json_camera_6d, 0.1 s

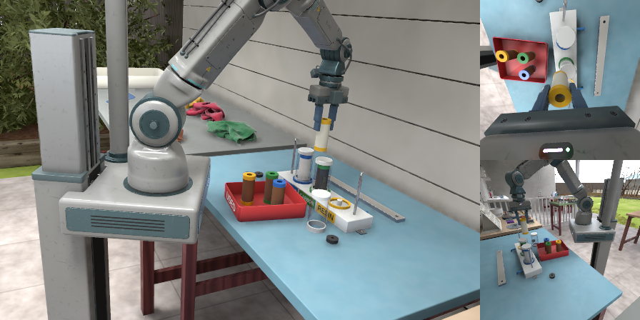R 250 -100 1219, -8 94 34, 89 -8 45, 37. Base. Camera 557, 7 -94 -34
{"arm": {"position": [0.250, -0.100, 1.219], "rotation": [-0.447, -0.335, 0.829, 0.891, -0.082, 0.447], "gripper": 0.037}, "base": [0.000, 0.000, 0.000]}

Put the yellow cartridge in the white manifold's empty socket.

{"arm": {"position": [0.285, -0.078, 1.185], "rotation": [-0.447, -0.335, 0.829, 0.891, -0.082, 0.447], "gripper": 0.028}, "base": [0.000, 0.000, 0.000]}
